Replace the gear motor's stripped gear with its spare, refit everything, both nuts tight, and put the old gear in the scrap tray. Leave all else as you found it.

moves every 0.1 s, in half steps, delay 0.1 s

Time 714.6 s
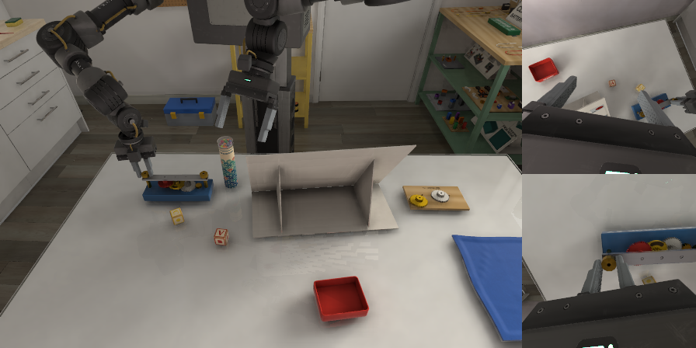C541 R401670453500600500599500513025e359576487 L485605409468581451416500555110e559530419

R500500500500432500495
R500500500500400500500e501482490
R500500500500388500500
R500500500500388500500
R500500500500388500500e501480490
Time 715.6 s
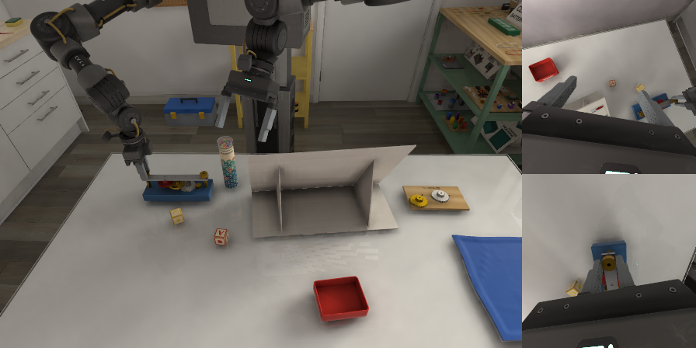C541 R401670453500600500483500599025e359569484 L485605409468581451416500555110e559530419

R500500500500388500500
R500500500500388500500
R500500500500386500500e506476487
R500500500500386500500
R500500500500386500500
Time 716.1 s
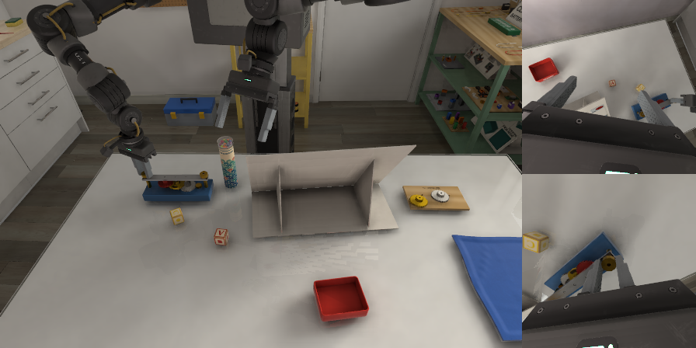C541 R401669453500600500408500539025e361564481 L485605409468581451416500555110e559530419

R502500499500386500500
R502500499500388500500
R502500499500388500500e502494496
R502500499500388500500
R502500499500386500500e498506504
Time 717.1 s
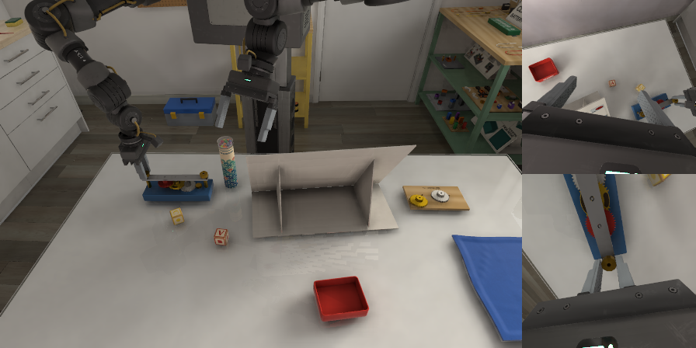C541 R401669453500600500504500400025e362560478 L485605409468581451416500555110e559530418

R502500499500412500514
R500500500500454500509
hold
hold
hold
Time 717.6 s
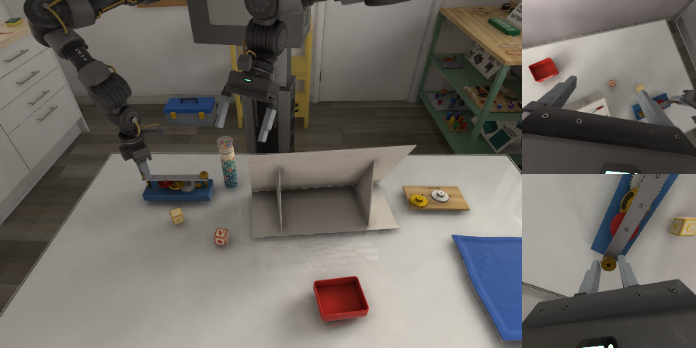C541 R401669453500600500561500421034e364557477 L485605409468581451416500555110e559530419

R500498500
R500498500500524500500
R500500500500566500500
R500502500500598500500
R500500500500612500500
R500500500500614500500
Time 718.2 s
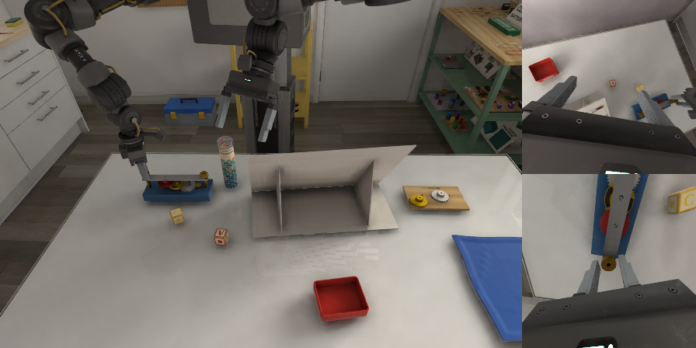C541 R401669452500600500526500403034e362560478 L485605409468581451416500555110e559530419

R500500500500614500500
R501500502500614500500
R501500502500612500500e493516511
R500500500500612500500
R500500500500612500500
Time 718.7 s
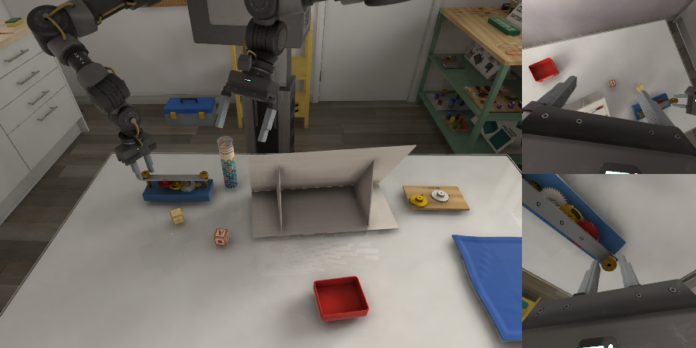C541 R401669453500600500431500427034e360565482 L485605409468581451416500555110e559530419

R500500500500614500500
R500500500500614500500e496516509
R500500500500614500500
R500500500500612500500
R500500500500612500500
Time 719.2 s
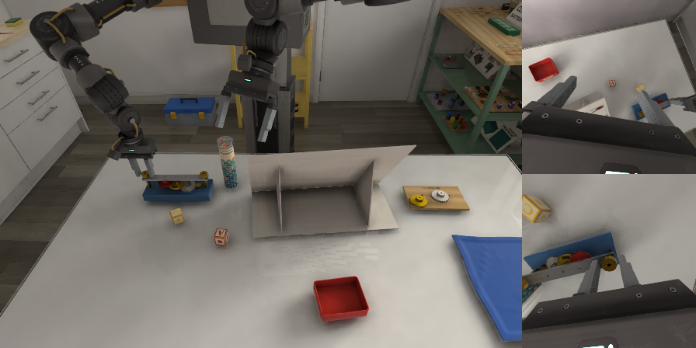C541 R401669452500600500402500519034e359570484 L485605409468581451416500555110e559530419

R500500500501612502500
R500500500501614502500e500512504
R500500500500612500500
R501500502500612500500
R501500502500614500500
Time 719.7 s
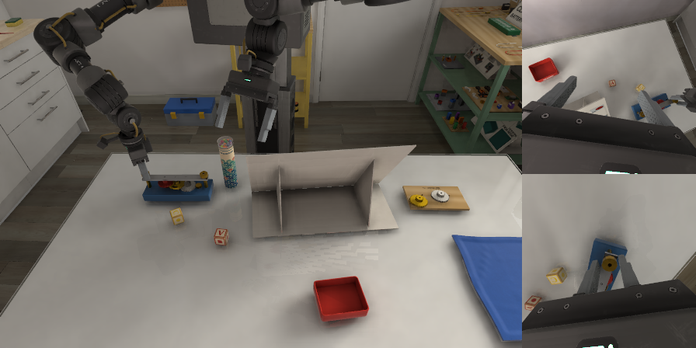C541 R401669452500600500463500593034e359574487 L485605409468581451416500555110e559530419

R500500500500612500500e502500499
R500500500500614500500
R502498499500614500500e502502499
R501500502500614500500e501496497
R500498500500612500500
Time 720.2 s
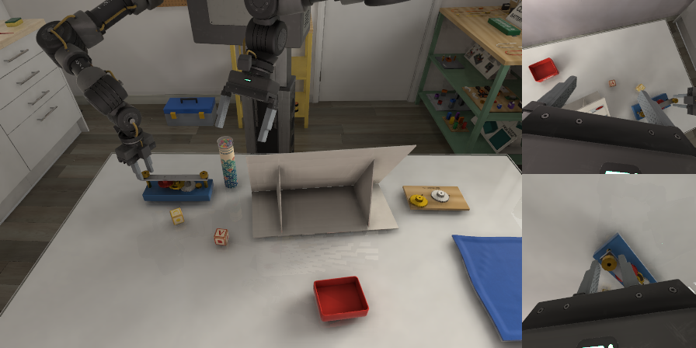C541 R401669453500600500559500580034e359576488 L485605409468581451416500555110e559530418

R500500500500612500500e500502500
R500502500500590500500
R500500500500546500500
R500498500
hold
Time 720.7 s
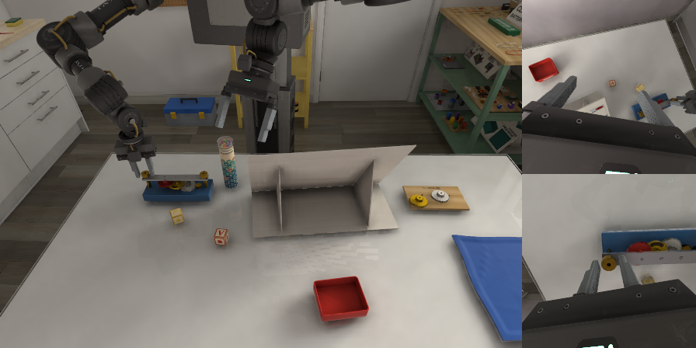C541 R401669453500600500599500513034e359577488 L485605409468581451416500555110e559530419

hold
R501502502
R501502502500500500487
hold
R500500500
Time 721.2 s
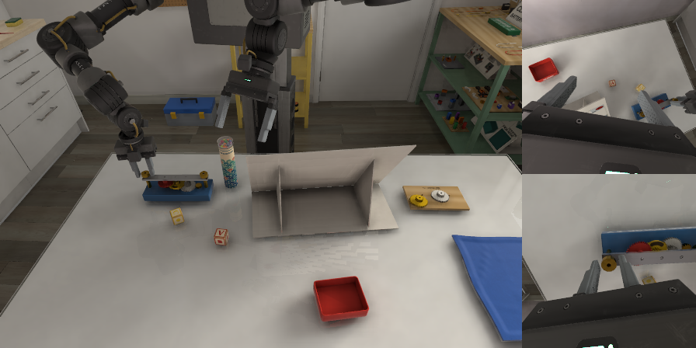C541 R401670453500600500599500513034e359577488 L485605409468581451416500555110e559530419

hold
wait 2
R500500500500492500495
R500500500500454500500
R500500500500414500500
R500500500500392500500
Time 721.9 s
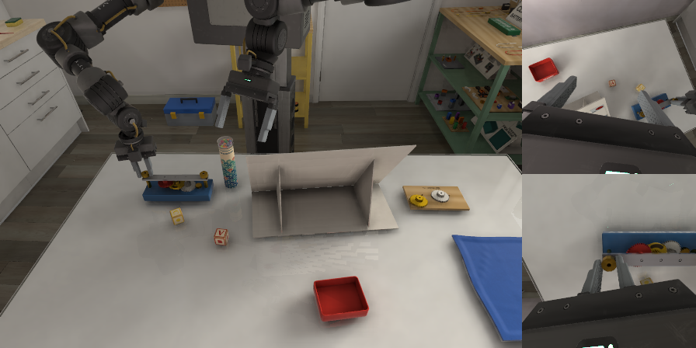C541 R401670453500600500597500525025e359577488 L485605409468581451416500555110e559530419

R500500500500388500500e501480490
R500500500500388500500
R500500500500388500500
R500500500500388500500
R500500500500386500500e505480488
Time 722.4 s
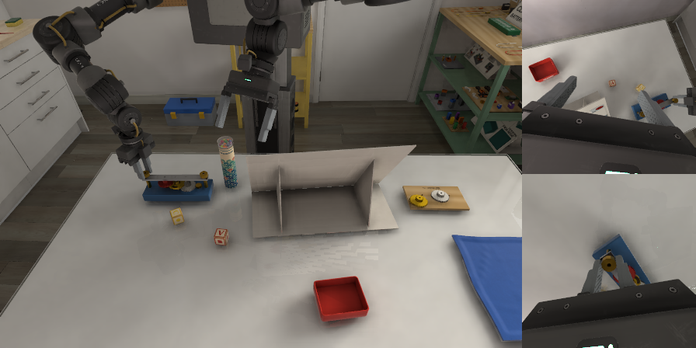C541 R401669453500600500533500594025e359572486 L485605409468581451416500555110e559530419

R500500500500388500500
R500500500500386500500
R500500500500386500500
R500500500500386500500e505480488
R500500500500388500500
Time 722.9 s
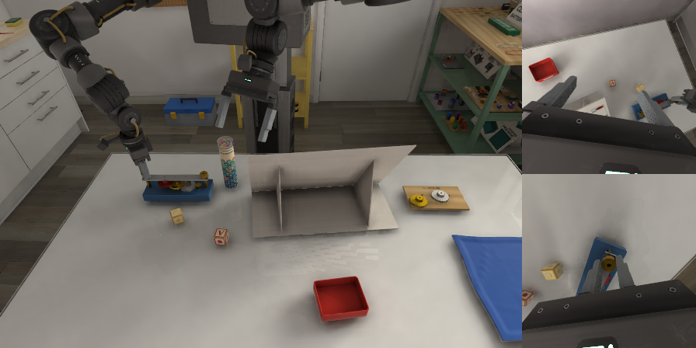C541 R401669453500600500438500578025e359568483 L485605409468581451416500555110e559530418

R500502500500386500500
R500502500500386500500e508478486
R500502500500388500500
R500502500500388500500
R500502500500388500500
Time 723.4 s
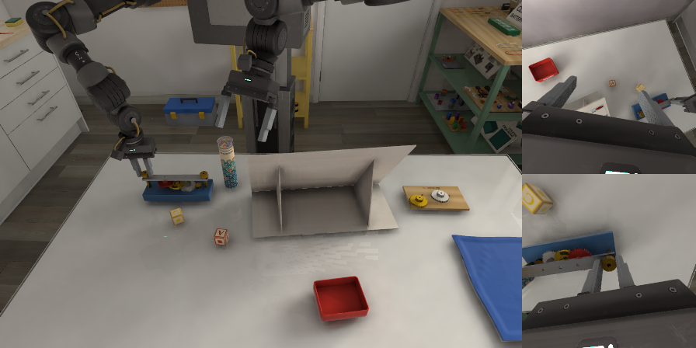C541 R401669453500600500401500489025e361562480 L485605409468581451416500555110e559530419

R500502500500386500500e504494495
R500502500500388500500
R500502500500386500500e502502499
R500502500500388500500e500502500
R500502500500388500500
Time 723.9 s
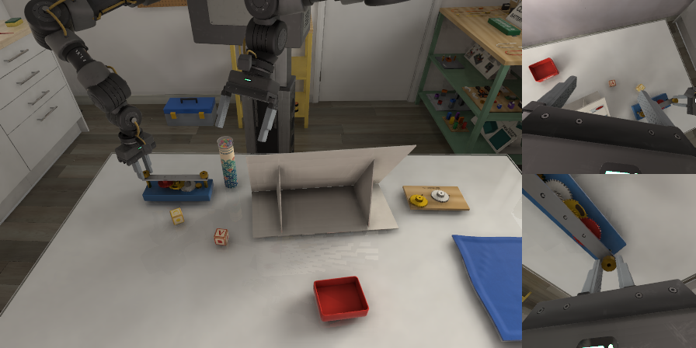C541 R401669453500600500456500410025e362560478 L485605409468581451416500555110e559530419

R500502500500386500500
R500502500500386500500
R500502500500394500500
R500500500500432500500
R500498500500474500500
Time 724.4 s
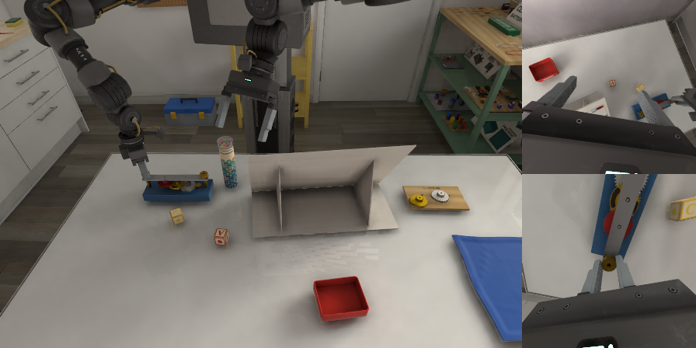C541 R401669453500600500551500414025e364557476 L485605409468581451416500555110e559530419

R500496500
hold
R500496500
hold
hold
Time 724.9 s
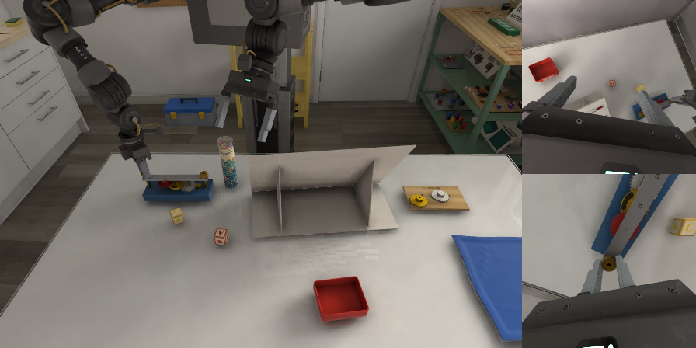C541 R401669453500600500561500421025e364556476 L485605409468581451416500555110e559530419

hold
R500488500500502500500
R500478500500508500500
R497472499500530500500
R496476500500558500500
R488486500500586500500e474518527
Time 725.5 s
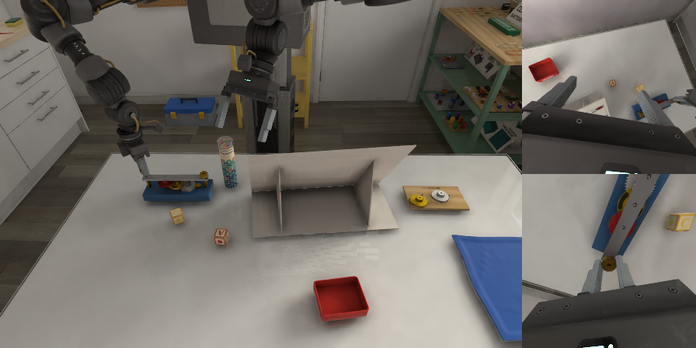C541 R401665453500600500553500415025e363554477 L485605409468581451416500555110e559530419

R480498502500602500500
R467518503500612500500
R462534501500616500500
R462546501500616500500
R466550501500616500500
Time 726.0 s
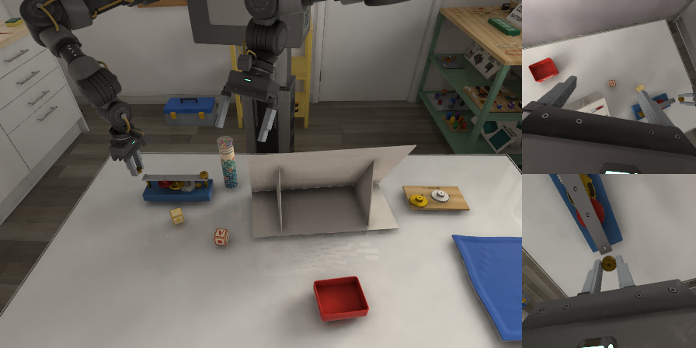C541 R395667453500600500467500406025e357561484 L485605409468581451416500555110e559530419

R473552502498616501500
R478552501498616501500
R485550502500608500500
R488548500500598500500e508542509
R496540500498574501500
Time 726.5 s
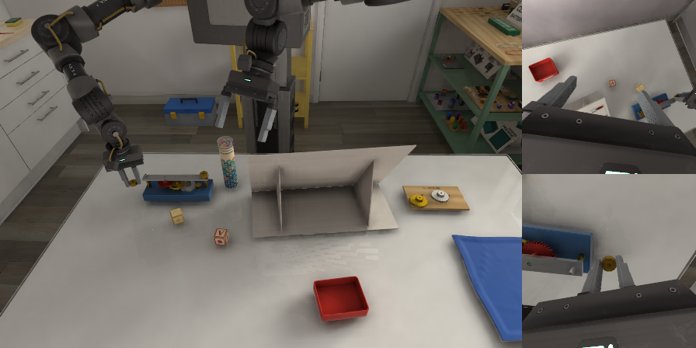C541 R388680453500600500402500478025e356574490 L485605409468581451416500555110e559530419

R500530500498548501500
R500524500500524500500
R500520500500508500500
R500512500
hold
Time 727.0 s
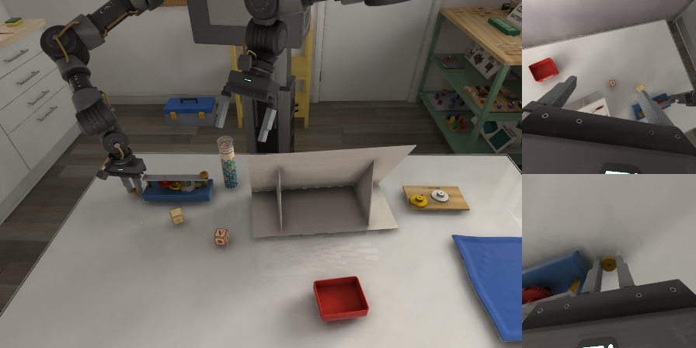C541 R388688453500600500402500518025e358580491 L485605409468581451416500555110e559530419

hold
R501500502500500500515
R500500500500500500509
hold
R500500500
R501498502
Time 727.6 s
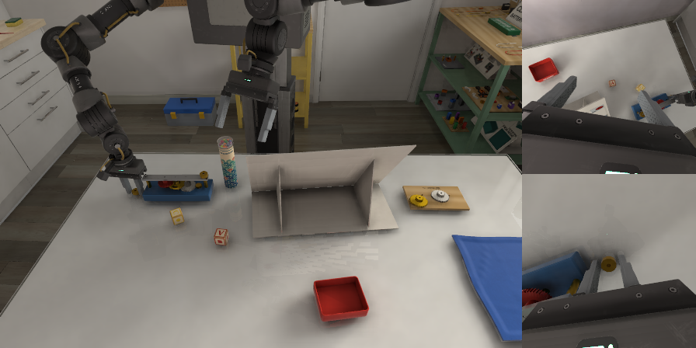C541 R388689453500600500402500518034e358581491 L485605409468581451416500555110e559530419

R501488502
R500474500500502500500
R502448499500514500500
R506424499500528500500
R518406499500544500500
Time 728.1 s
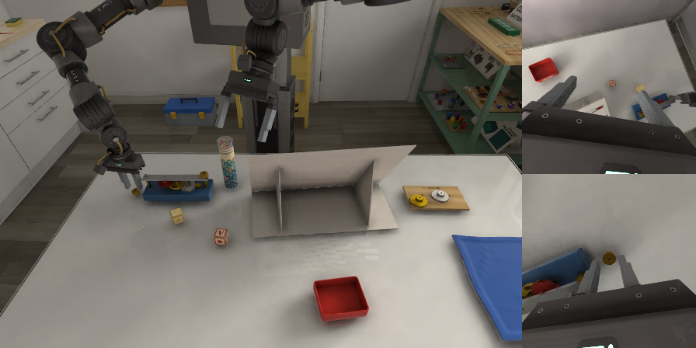C541 R388681453500600499403500524034e356578491 L485605409468581451416500555110e559530419

R536404498500556500500
R561416497502560499500e513466470
R586432497502560499500e534462446
R604444496503562501500e554454425
R614452494503564501500e568448417
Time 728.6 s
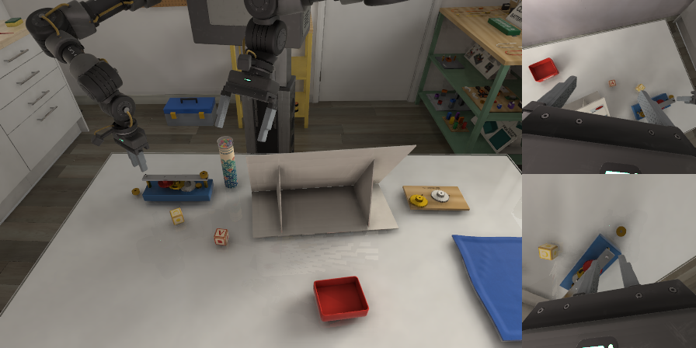C541 R402660452500600499426501567034e356568487 L485605409468581451416500555110e559530419

R618462497502566499500e579454417
R621470497500566500500e590458420
R621482497500566500500e602482428
R617492495502564499500e603492438
R602504497502556499500e594494451
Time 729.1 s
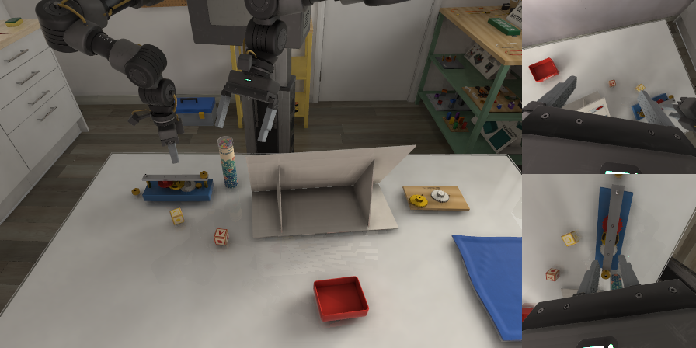C541 R432652451500600499475501597034e377557466 L485605409468581451416500555110e559530419

R581514497500546500500e577504465
R555534499500542500500
R532552500500542500500
R514550501500532500500
R505536501499520498500
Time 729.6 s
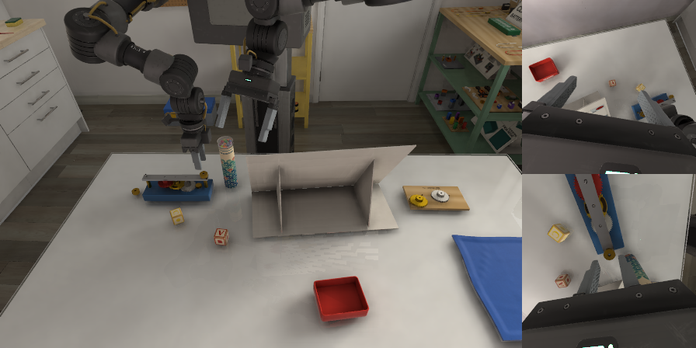C541 R449660451499600500515500599034e395562459 L485605409468581451416500555110e559530418

R500518500499510498500
hold
R500500500
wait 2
R500506500500504500500
R500514500500510500500
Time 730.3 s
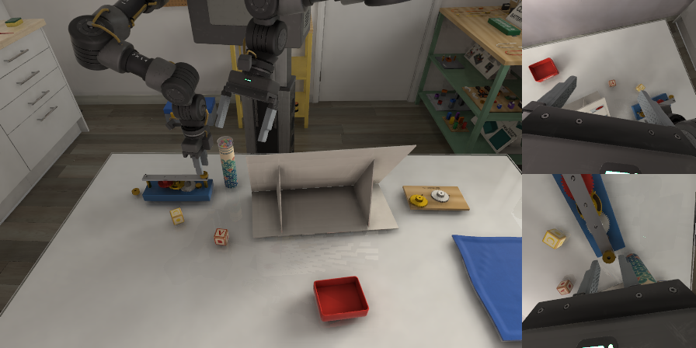C541 R449664450500600500522500598034e396567459 L485605409468581451416500555110e559530419

R500524500500512500500
R500530500500512500500
R499528498
R500520500
hold
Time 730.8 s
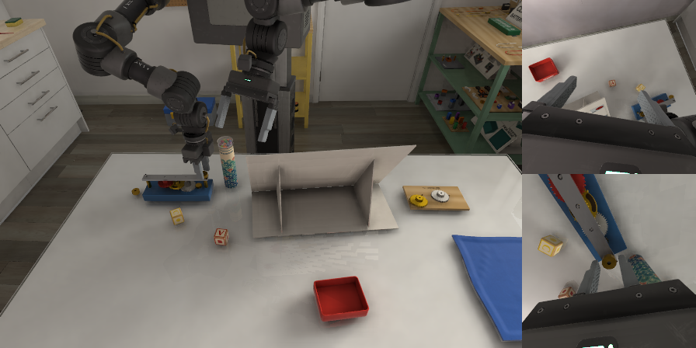C541 R449669450500600500530500595034e396572460 L485605409468581451416500555110e559530419

hold
hold
R500500500500500500482
hold
hold
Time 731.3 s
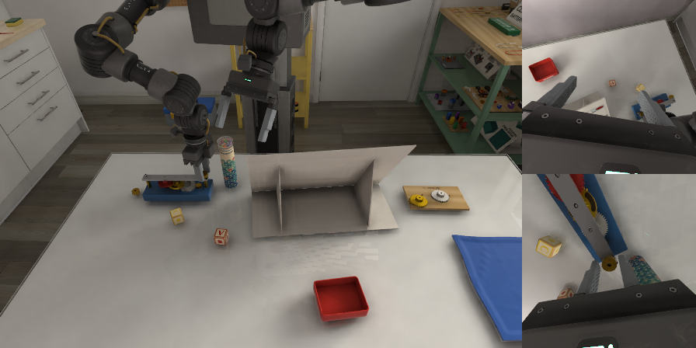C541 R449671450500600500530500595030e396572461 L485605409468581451416500555110e559530419

hold
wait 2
R500500500500478500500
R500500500500436500500e507480492
R500500500500402500500
R500500500500390500500
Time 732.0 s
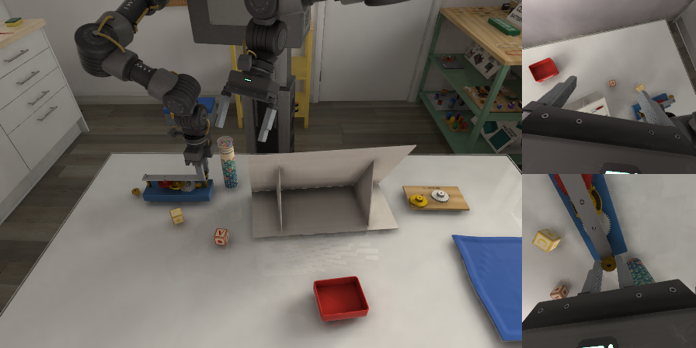C541 R449671450500600500511500599025e397571460 L485605409468581451416500555110e559530419

R500500500500390500500
R500500500500390500500e515470489
R500500500500390500500
R500500500500390500500
R500500500500414500515
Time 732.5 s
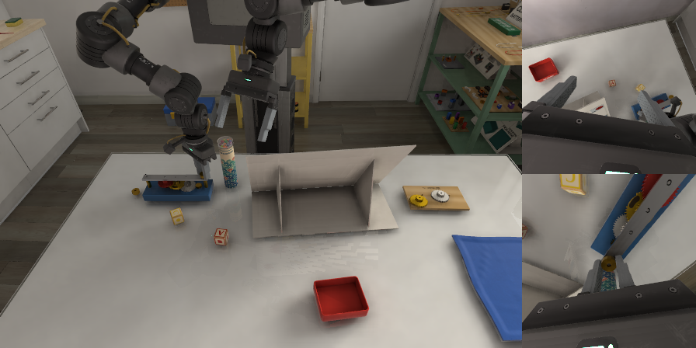C541 R449670450500600500423500564025e401564457 L485605409468581451416500555110e559530418

R500500500500454500509
hold
hold
R500498500500524500500
R500498500500566500500e489508504
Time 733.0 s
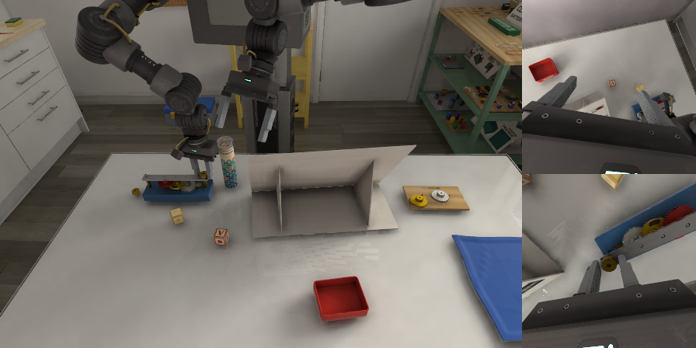C541 R449671450500600500404500530034e402562456 L485605409468581451416500555110e559530418

R499500498500598500500
R500500500500610500500
R498502501500610500500
R500500500500610500500e489524509
R500500500498610501500
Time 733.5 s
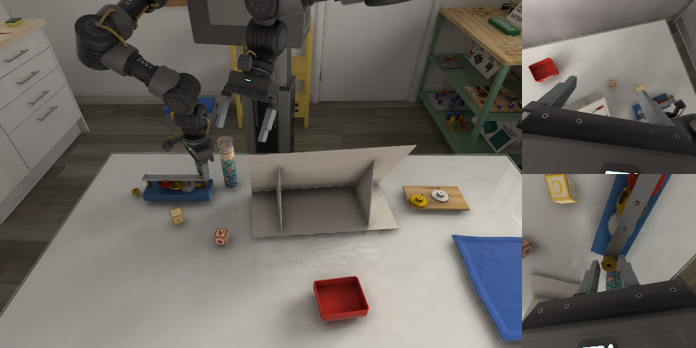C541 R449670450500600500454500589034e399567458 L485605409468581451416500555110e559530419

R500500500500608500500
R500500500500588500500
R500500500500546500500
hold
hold
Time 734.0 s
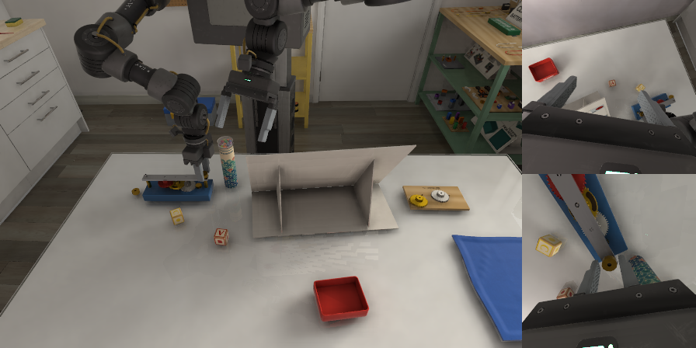C541 R449670450500600500530500595034e396573461 L485605409468581451416500555110e559530419

R501500502500498500488
hold
R500500500
hold
R500500500500476500500
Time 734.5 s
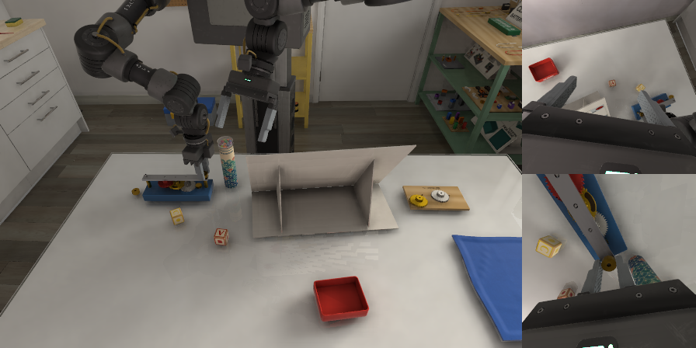C541 R449670450500600500530500595025e396573461 L485605409468581451416500555110e559530419

R500500500500436500495e507478492
R500500500500404500500
R500500500500392500500
R500500500500390500500
R500500500500390500500e515472489
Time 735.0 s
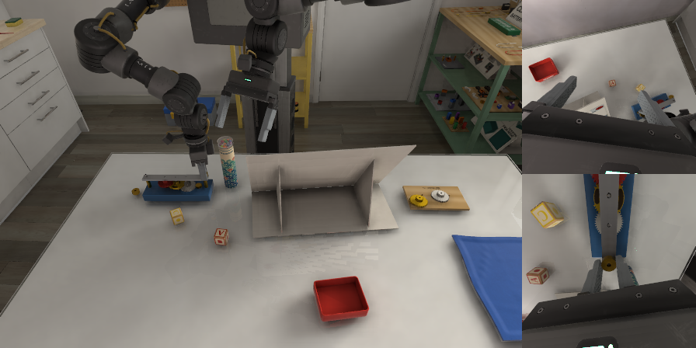C541 R449670450500600500472500596025e398568459 L485605409468581451416500555110e559530419

R499500498500388500500
R499500498498388501500
R499500498498414501514
R499500498500456500509
hold
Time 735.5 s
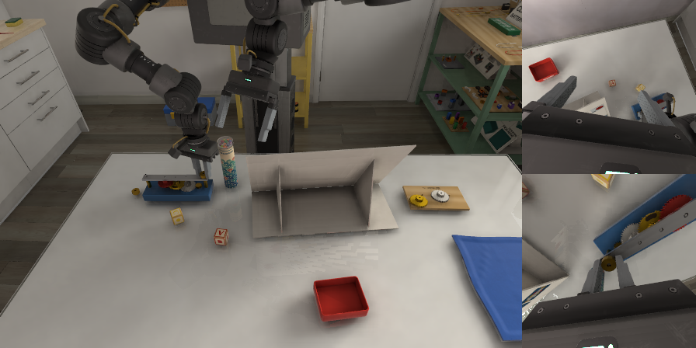C541 R449670450500600500406500535025e401562457 L485605409468581451416500555110e559530419

hold
R501498502498524501500e500500500
R501498502498566501500
R501500502500598500500
R500502500502610499500e483526510
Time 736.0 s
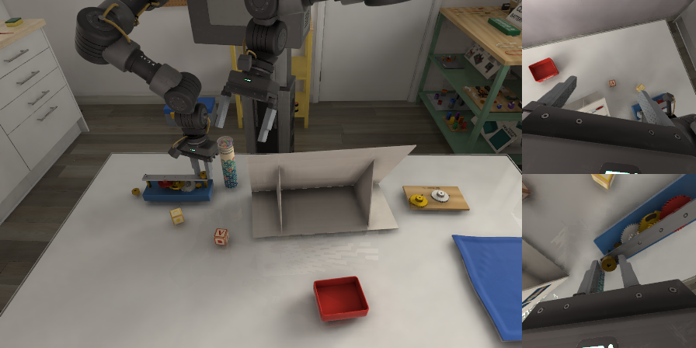C541 R449670450500600499412500548034e401563457 L485605409468581451416500555110e559530419

R497500499500610500500
R500500500500610500500
R501500502500610500500e492526509
R501500502500610500500
R500500500500586500500
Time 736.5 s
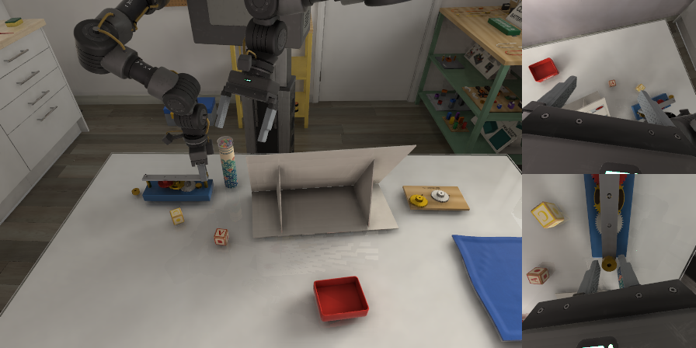C541 R449670450500600500492500600034e397570459 L485605409468581451416500555110e559530419

R500502500500544500500
R499500498
hold
R500500500500500500487
hold
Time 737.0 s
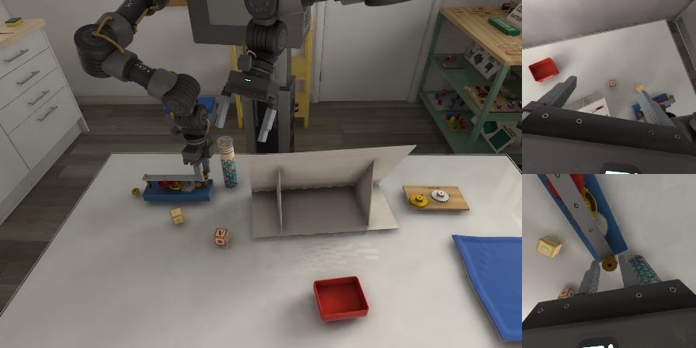C541 R449670450500600500530500595034e396572461 L485605409468581451416500555110e559530419

hold
hold
R500498500500476500500
R500498500500434500495
R500498500500402500500e512472489
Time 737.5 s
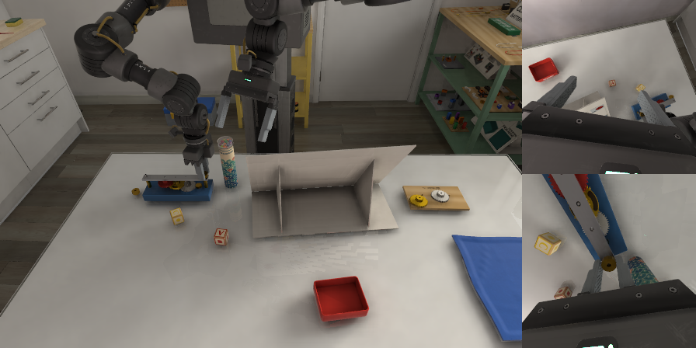C541 R449670450500600500519500598025e396572460 L485605409468581451416500555110e559530419

R500498500500392500500
R500498500500390500500
R500498500500390500500e516472488
R500498500498388501500
R500498500498388501500
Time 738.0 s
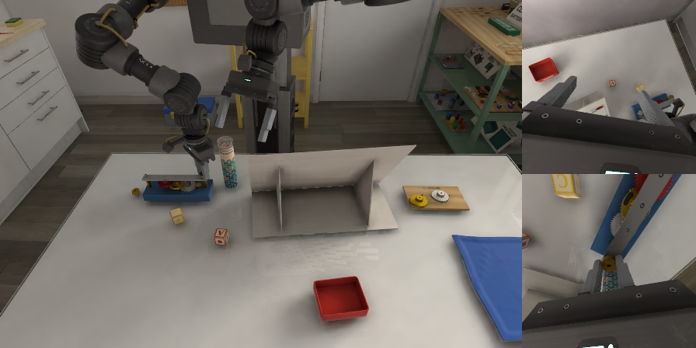C541 R449670450500600500431500572025e399566458 L485605409468581451416500555110e559530419

R499498498500412500514
R499498498500456500509
hold
hold
R500500500500500500500
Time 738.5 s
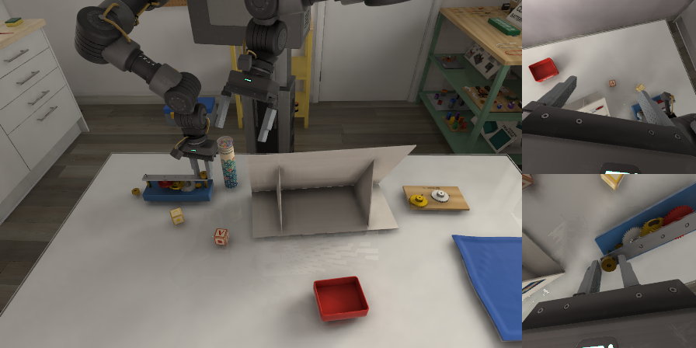C541 R449670450500600500405500530034e402562456 L485605409468581451416500555110e559530419

hold
R501500502500524500500e500500500
R501500502500566500500
R500500500500596500500
R498500501500608500500
R498500501500610500500e487526510
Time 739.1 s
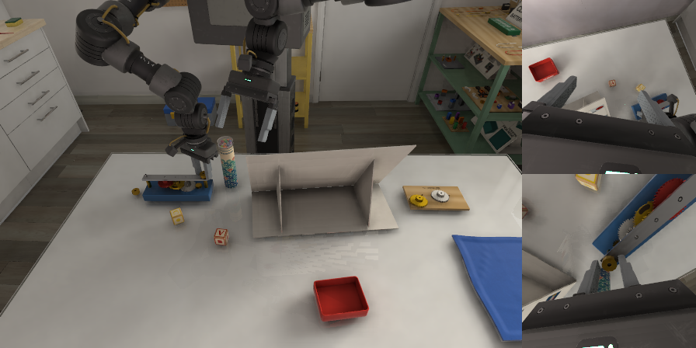C541 R449670450500600500423500564034e400564457 L485605409468581451416500555110e559530419

R500500500500610500500
R500500500500610500500
R501502502500610500500e493524508
R500500500500586500500
R500500500500546500500
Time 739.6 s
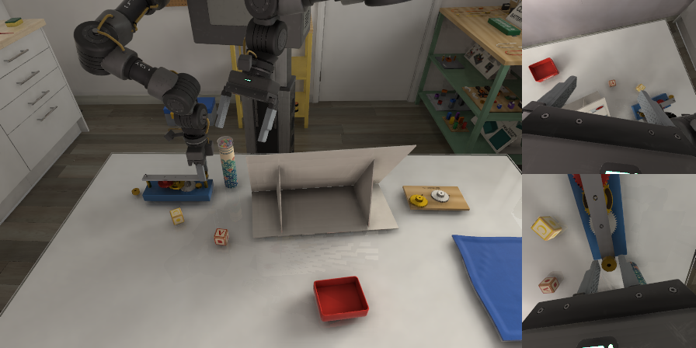C541 R449670450500600500511500599034e397571460 L485605409468581451416500555110e559530419

hold
hold
hold
R500500500500498500488
hold
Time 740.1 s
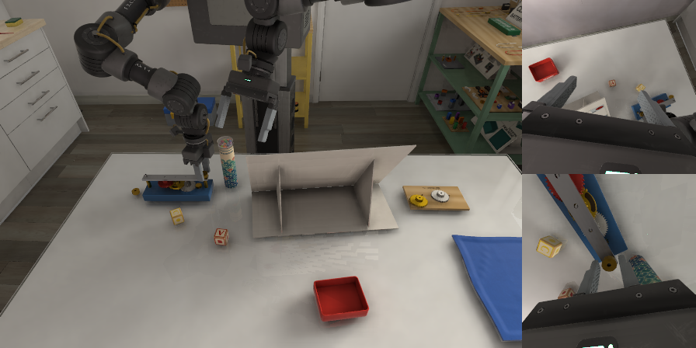C541 R449670450500600500530500595034e396572460 L485605409468581451416500555110e559530419

hold
hold
hold
hold
R500500500500478500495
R500500500500436500500
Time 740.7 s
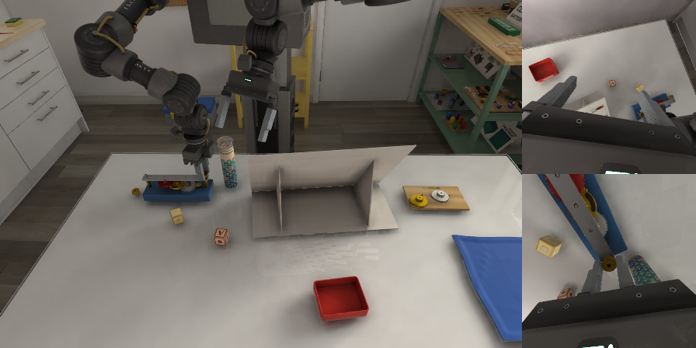C541 R449670450500600500529500596025e397572460 L485605409468581451416500555110e559530419

R500498500500404500500
R500498500500390500500e512472489
R500498500500388500500
R500498500500390500500
R500498500500390500500e519470489
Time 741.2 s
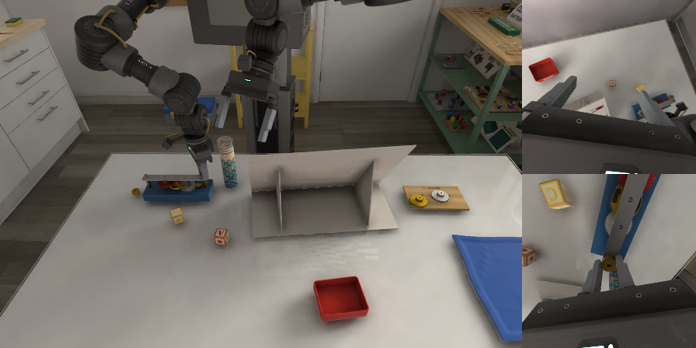C541 R449670450500600500446500584025e399567458 L485605409468581451416500555110e559530419

R500498500500390500500
R500498500498412501515
R500498500498454501509
hold
hold
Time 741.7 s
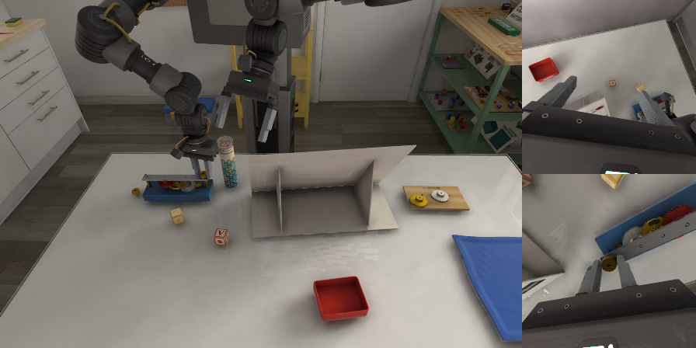C541 R449670450500600500404500530034e402561456 L485605409468581451416500555110e559530418

R500500500500524500500
R500500500500566500500
R498500501500598500500e486522508
R500500500500610500500
R500500500500610500500
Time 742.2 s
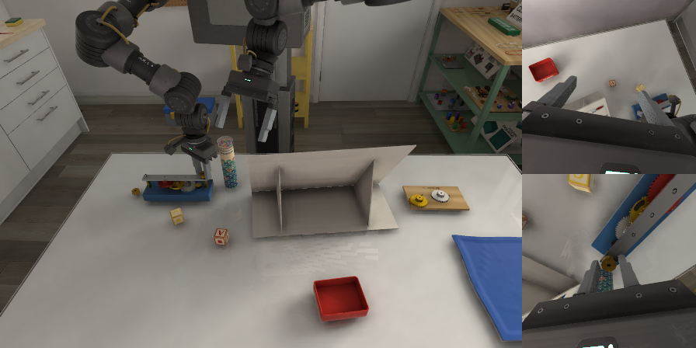C541 R449670450500600500430500571034e400564457 L485605409468581451416500555110e559530418

R500502500500610500500
R500500500500610500500e489524509
R498500501500610500500
R500500500500586500500
R501500502500546500500
